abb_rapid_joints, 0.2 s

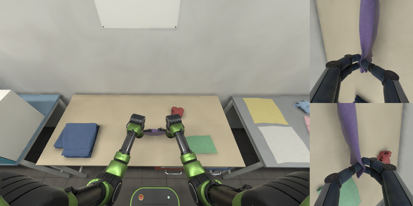R joints -16 6 88 5 -102 19, 540 -103 926, 51 0 -86, 86 -6 51, 0, tips 0 -7 142, 12 7 144, -12 8 144. L joints -17 6 87 1 -103 14, 540 103 923, 51 -1 -86, -86 5 -51, 0, tips 0 8 141, 12 -9 145, -12 -10 145. Torso joints 797. Base. Head 0 52. Camera 111 0 1796, 62 0 -79, 0 -100 0
T_ROB_R: MoveAbsJ [-15.7,5.7,88.1,4.6,-101.9,18.9], vmax, fine, tool0;
T_ROB_R: g_MoveTo 0.0;
T_ROB_R: Set_thumb [0.0,-6.8,141.7];
T_ROB_R: Set_index [11.5,7.4,144.1];
T_ROB_R: Set_middle [-11.5,8.0,144.1];
T_ROB_L: MoveAbsJ [-16.6,6.1,87.2,1.0,-102.5,14.1], vmax, fine, tool0;
T_ROB_L: g_MoveTo 0.1;
T_ROB_L: Set_thumb [0.0,7.6,141.3];
T_ROB_L: Set_index [11.5,-9.4,145.0];
T_ROB_L: Set_middle [-11.5,-10.0,145.2];
Set_torso [797.2];
Set_base [0.0,0.0,0.0];
Set_head [0.0,51.6];

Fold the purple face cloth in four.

T_ROB_R: MoveAbsJ [-16.9,1.1,88.9,3.6,-94.8,19.6], vmax, fine, tool0;
T_ROB_R: Set_thumb [0.0,13.5,129.9];
T_ROB_R: Set_index [11.5,-9.3,135.9];
T_ROB_R: Set_middle [-11.5,-8.9,135.9];
T_ROB_L: MoveAbsJ [-18.2,1.6,88.3,-0.4,-96.0,15.1], vmax, fine, tool0;
T_ROB_L: g_MoveTo 0.0;
T_ROB_L: Set_thumb [0.0,-12.1,130.4];
T_ROB_L: Set_index [11.5,8.6,136.0];
T_ROB_L: Set_middle [-11.5,8.4,136.1];
Set_base [0.0,0.1,0.0];
Set_head [0.2,51.6];
